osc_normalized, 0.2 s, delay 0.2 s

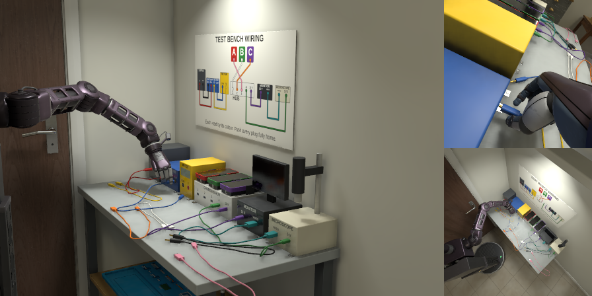R 313 -631 46, 18 -26 -95, -97 -19 -14, 10, tips 11 24 104, 13 55 105, 6 36 56, -9 35 50, -18 34 45. Base. Camera -1514 -351 523, 95 -25 -19, -25 -97 0

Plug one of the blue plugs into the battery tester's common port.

[-0.005, 0.031, -0.004, -0.012, -0.004, 0.042, 0.79, 0.000, 0.000, 0.000, 0.000, 0.000, 0.000, 0.000, -0.001, 0.007, 0.001, 0.000, 0.006, 0.000, 0.000, 0.000, 0.000, 0.000, 0.000]
